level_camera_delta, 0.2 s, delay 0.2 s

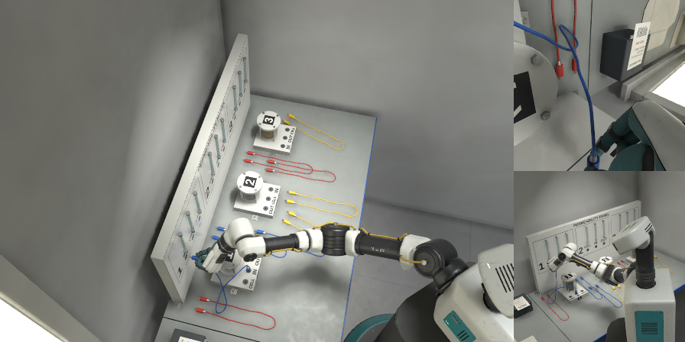R -219 1576 640, -77 54 33, -10 42 -90, 3, tips 16 34 125, 16 58 126, 7 45 62, -10 43 56, -22 42 50. Base. Camera 1762, -1 85 53, 100 1 0

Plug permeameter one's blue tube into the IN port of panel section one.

R497498499500500499497t502516495i502486496m500500500r500500500l500500500 B500500500
